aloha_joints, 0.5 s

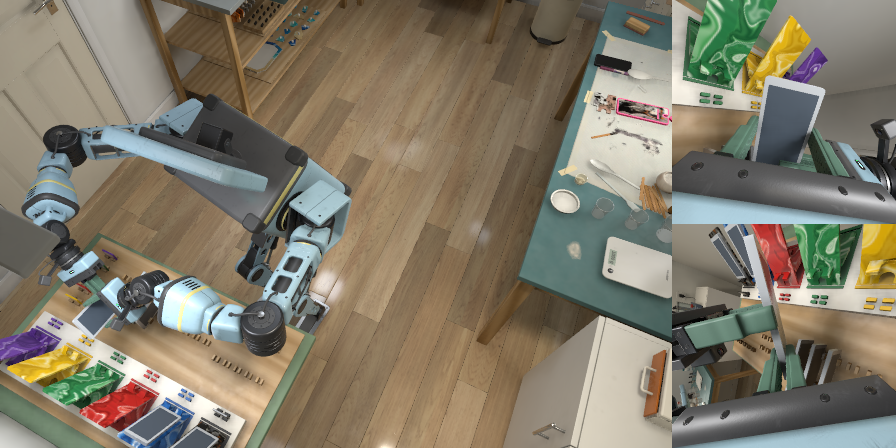R joints 129 45 -95 98 127 -54 9, 539 -89 190, 5 72 -69, 58 -59 -56, 7. L joints 132 24 -99 105 59 -42 112, 581 -53 208, 58 -58 -57, -5 -73 68, 67. Torso joints 396. Base. Camera 552 723 1417, -40 -32 -86, -62 79 -1
[2.312, 0.424, -1.732, 1.833, 1.034, -0.741, 1.957, 0.61, 2.244, 0.783, -1.666, 1.711, 2.214, -0.939, 0.161, 0.07, 0.396, 0.000, 0.000, 0.000]

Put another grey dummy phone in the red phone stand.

[2.328, 0.426, -1.743, 1.833, 1.040, -0.748, 1.955, 0.52, 2.252, 0.795, -1.659, 1.713, 2.220, -0.954, 0.158, 0.28, 0.395, 0.000, 0.000, 0.000]
